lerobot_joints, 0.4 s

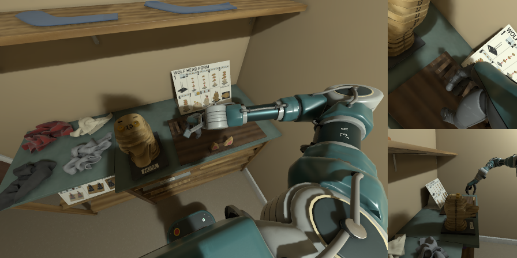R joints 85 66 -105 131 41 -58 66, 452 -151 202, 0 0 -100, 97 26 0, 30, tips 15 24 124, 24 69 125, 6 69 125, -10 40 66, -22 39 60. Torso joints 795. Base. Head -20 53. Camera 122 -30 708, 56 -20 -80, -34 -94 0
{"j1.pos": 84.6, "j2.pos": 65.8, "j3.pos": -104.6, "j4.pos": 131.2, "j5.pos": 40.8, "j6.pos": -57.7, "j7.pos": 66.2, "grip.pos": 31, "thumb_x.pos": 14.8, "thumb_y.pos": 24.0, "thumb_z.pos": 124.5, "index_x.pos": 23.6, "index_y.pos": 68.9, "index_z.pos": 124.9, "middle_x.pos": 6.1, "middle_y.pos": 69.2, "middle_z.pos": 124.9, "ring_x.pos": -9.9, "ring_y.pos": 39.9, "ring_z.pos": 66.1, "little_x.pos": -21.5, "little_y.pos": 38.8, "little_z.pos": 59.7, "t1.pos": 795.3, "forward.pos": 0.0, "left.pos": 0.0, "turn_left.pos": 0.0, "pan.pos": -20.1, "tilt.pos": 53.3}

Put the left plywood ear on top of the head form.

{"j1.pos": 76.2, "j2.pos": 77.5, "j3.pos": -106.1, "j4.pos": 130.5, "j5.pos": 30.2, "j6.pos": -53.1, "j7.pos": 72.2, "grip.pos": 31, "thumb_x.pos": 14.8, "thumb_y.pos": 23.6, "thumb_z.pos": 124.4, "index_x.pos": 24.5, "index_y.pos": 68.8, "index_z.pos": 125.5, "middle_x.pos": 6.2, "middle_y.pos": 69.3, "middle_z.pos": 124.9, "ring_x.pos": -9.9, "ring_y.pos": 39.8, "ring_z.pos": 66.2, "little_x.pos": -21.1, "little_y.pos": 39.3, "little_z.pos": 59.3, "t1.pos": 795.3, "forward.pos": 0.0, "left.pos": 0.0, "turn_left.pos": 0.0, "pan.pos": -20.0, "tilt.pos": 53.2}
